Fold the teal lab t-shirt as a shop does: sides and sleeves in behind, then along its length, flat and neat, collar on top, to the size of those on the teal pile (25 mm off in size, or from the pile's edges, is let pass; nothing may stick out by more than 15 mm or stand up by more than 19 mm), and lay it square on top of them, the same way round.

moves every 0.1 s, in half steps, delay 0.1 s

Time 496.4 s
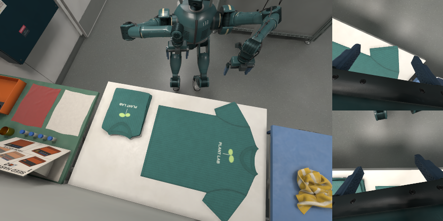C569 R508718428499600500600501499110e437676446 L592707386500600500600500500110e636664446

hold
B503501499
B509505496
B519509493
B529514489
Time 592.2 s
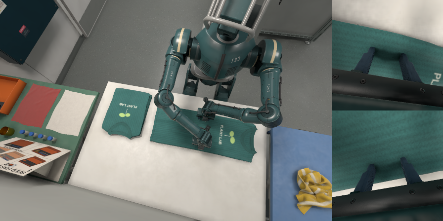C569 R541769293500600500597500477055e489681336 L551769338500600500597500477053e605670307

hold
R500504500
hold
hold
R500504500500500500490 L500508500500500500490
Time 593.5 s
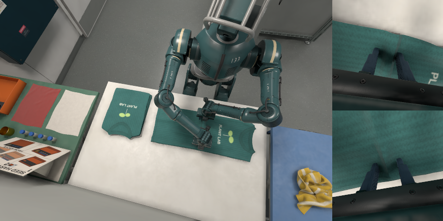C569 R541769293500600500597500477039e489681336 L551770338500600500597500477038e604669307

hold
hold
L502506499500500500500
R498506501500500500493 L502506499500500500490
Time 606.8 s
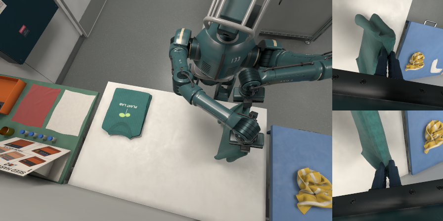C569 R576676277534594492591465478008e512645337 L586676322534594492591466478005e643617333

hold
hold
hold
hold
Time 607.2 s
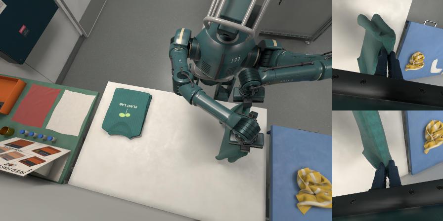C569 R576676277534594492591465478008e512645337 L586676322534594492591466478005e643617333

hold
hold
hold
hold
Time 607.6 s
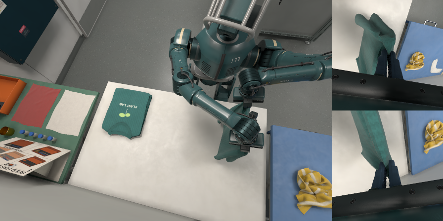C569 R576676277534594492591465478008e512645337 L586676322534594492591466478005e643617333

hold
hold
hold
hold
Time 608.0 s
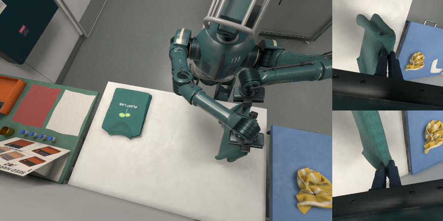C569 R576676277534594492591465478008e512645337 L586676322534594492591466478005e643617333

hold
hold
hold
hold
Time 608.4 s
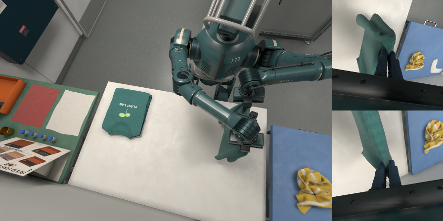C569 R576676277534594492591465478008e512645337 L586676322534594492591466478005e643617333

hold
hold
hold
R490500497500504500500 L498500497500504500500
R482498496500508500500 L497498492499508498500
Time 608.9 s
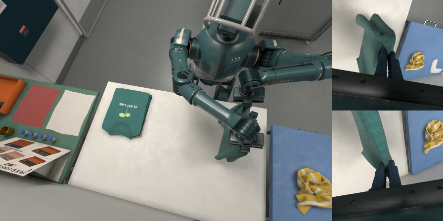C569 R575676277533594492591466478008e511645337 L586676322533594492591466477005e643617333

R475498494499512498500 L494498489499512498500
R471498492499514498500 L492500486499514498500
R467500490500516497500 L492500483500516497500
R464500490500518497500e467490506 L491498482500518497500e492498499
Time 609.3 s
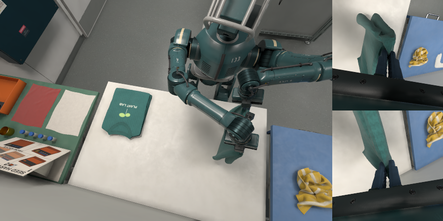C569 R569676276533594488588465469008e505645338 L585676319533594488588465469005e641618331

R460500491499520498500e462488507 L490498480499520498500
R458496492499522498500 L488498479499522498500
R456498489499522498500 L487500474499524498500
R453500486499524498500 L487500470500524497500
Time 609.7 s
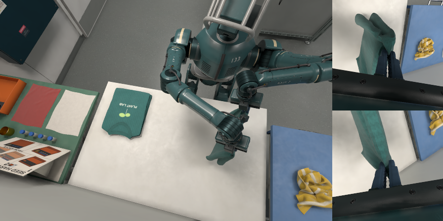C569 R562675274532593483583464458008e499643339 L583676315532593484583464458005e640618331

R452500487500526497500 L486500465498524497500
R450498488499526496500 L484498464498526497500
R449498487498526497500 L483498462498528497500
R449498487499528498500 L484498460499528498500
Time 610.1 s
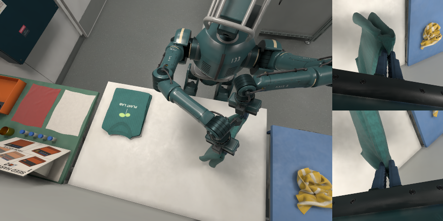C569 R551676271531592477573462444008e491643341 L579676307530592477573462444005e638620328

R449500487499530498500 L484500457499528498500
R451500485498530497500 L481500454498528497500e493506491
R451498485498528497500 L480500452496530498500e491506492
R451498485498528497500 L481500449496530498500e493510491
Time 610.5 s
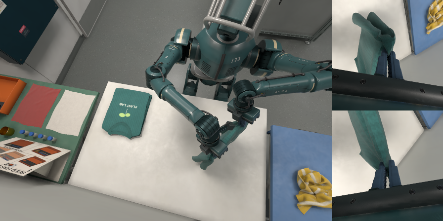C569 R540676268526591469558459429008e482642344 L575676297526591469558460429005e636622325

R454500483497530500500 L481500446496530498500e493514488
R455500482497530500500 L480500445496528498500e490512487
R455500482496528498500 L478500443496528498500
R455500482496528498500 L477500444496528498500
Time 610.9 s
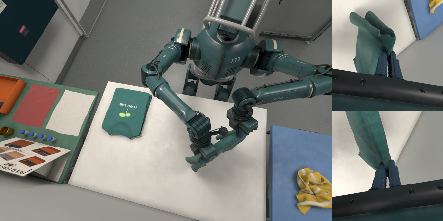C569 R531676265520591463543458420007e479641346 L571676287521591463544458421005e634624323

R458500482496528498500 L476500443496530498500
R460500481496528498500 L476500440496530498500
R462502481496528498500 L476502440496528498500
R464502480496528498500 L476502440494526499500e484512490
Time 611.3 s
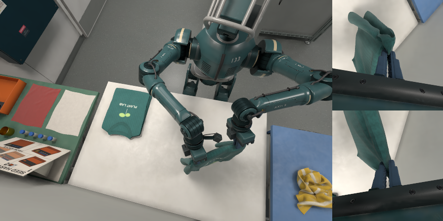C569 R522676261513589457526455415007e477641347 L566676274513589457526455414005e632628320

R465502481496526498500 L474502441494526499500e484512490
R468502482497524500500 L476502443496524501500e483516488
R471502479497524500500 L476502443496524501500e483518488
R473504478496524501500 L476502443494524499500e480518488
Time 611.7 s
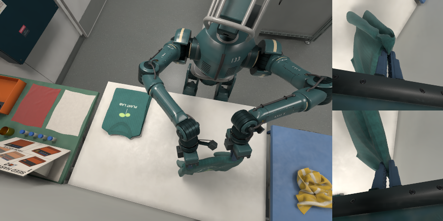C569 R515677257505588453510453412007e476641348 L561677262505588453510453413005e628631318

R476502478494522499500 L475502446494522499500e480518488
R478502482494520499500 L478502449496520501500e480518488
R479504483497518500500 L479502450497520500500e479520489
R481504482497518500500 L481502454497518500500e478518492
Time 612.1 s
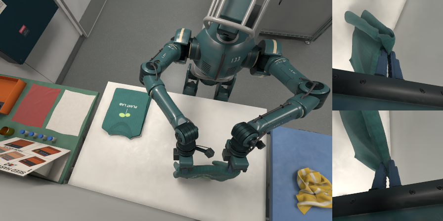C569 R510677253498586450496450414007e478641347 L556678251498587450496450413005e624635315

R482502481497518500500 L481502456496516501500e478516492
R485502484496516501500 L482502461496514501500e479516493
R489500486496514501500 L483502465496514501500e479514493
R489502486497512500500 L485500468497512500500
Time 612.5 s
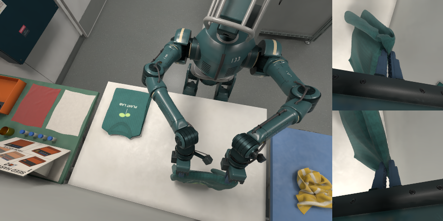C569 R507678249492585448486448416007e481641345 L552679242492586449487448415005e619639313

R491502489498510501500 L489500473497510500500
R493502491498508501500 L491502479497508500500
L496500488
hold
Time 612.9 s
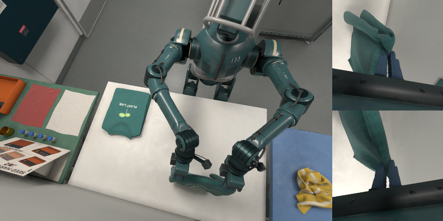C569 R505678247488585448481447417007e483642344 L550679236489585448481447417005e615642312

hold
L500500500500502500500
hold
hold
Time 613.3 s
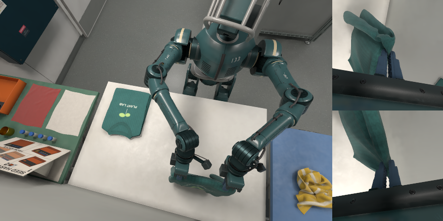C569 R505678247488585448481447418007e483642344 L550679236488585448481447417005e614642312

hold
hold
hold
hold
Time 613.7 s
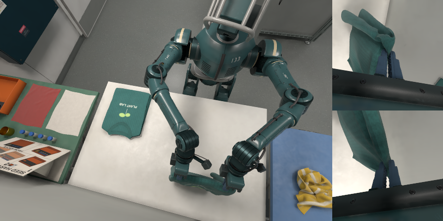C569 R505678247488585448481447418007e483642344 L550679236488585448481447417005e614642312

hold
hold
hold
hold
hold
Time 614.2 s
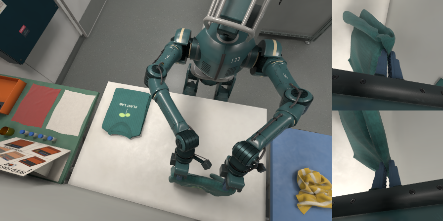C569 R505678247488585448481447418007e483642344 L550679236488585448481447417005e614642312

hold
hold
hold
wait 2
B500498500
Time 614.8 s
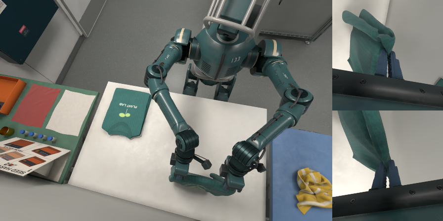C569 R505678247488585448481447418007e483642344 L550679236488585448481447417005e614642312

B499495500
B499492500
B499490500
B498487500
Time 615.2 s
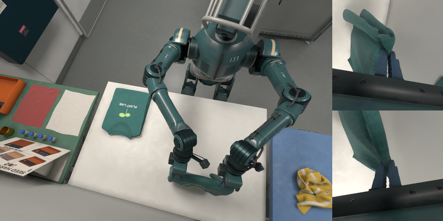C569 R502678248488585448481447418007e480642345 L547679237488585448481447417005e612642313

B498485501
B498482501
B498480500
B497477500
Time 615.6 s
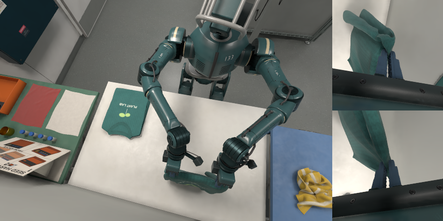C569 R497678250488585448482447417007e476642347 L542679239488585448481447417005e607642315

B497475501
B497473501
B496472500
B496470500
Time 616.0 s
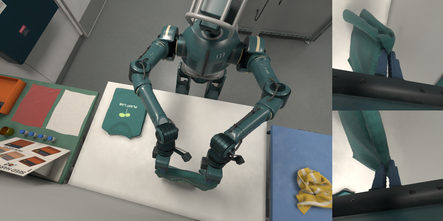C569 R485678254488585448482447417007e463642351 L530679243488585448481447417005e594642320

B496467501
B496465501
B496464501
B495464501
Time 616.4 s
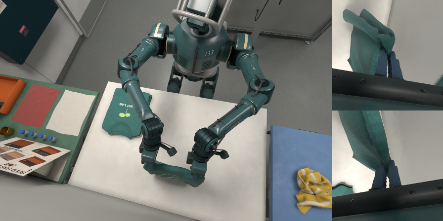C569 R472678259488585448482447417007e450642356 L517679249489585448481447417005e581642325

B495462501
B495461501
B495460501
B495460501
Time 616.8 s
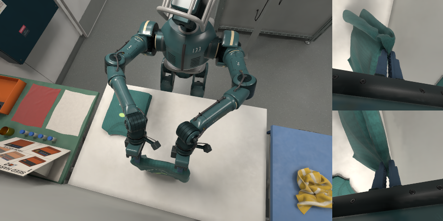C569 R459678264488585448482447417007e438642360 L504679254489585448482447417005e570642329

B495459501
B495459500
B495458500
B495458501
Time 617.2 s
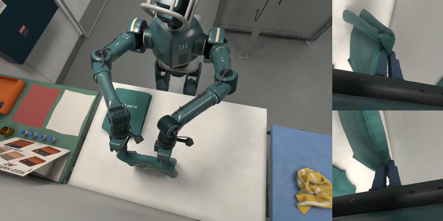C569 R443678270488585448482447417007e422642366 L488679259489585448482447417005e554642335

B495459501
B495460501
B495460501
B495461501
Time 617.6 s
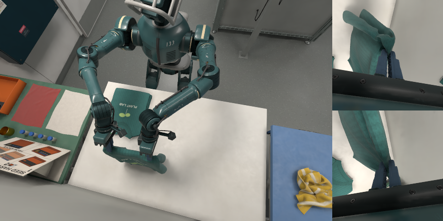C569 R425678276488585448482447417007e402642373 L470679266489585448482447417005e534642343

B495461501
B496462501
B496464501
B496465500
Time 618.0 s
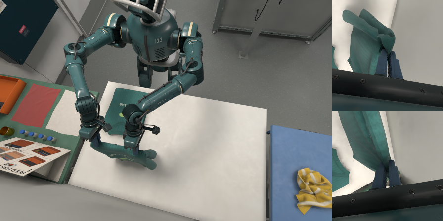C569 R410678282489585448483447417007e387642378 L456679271489585448482447417005e519642348

B496467500
B496469501
B496471501
B496473501
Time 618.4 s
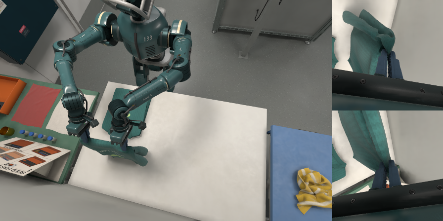C569 R398678286489585448483447417007e375642383 L443679276489585448482447417005e506642353

B497474500
B497476500
B498479500
B498482501
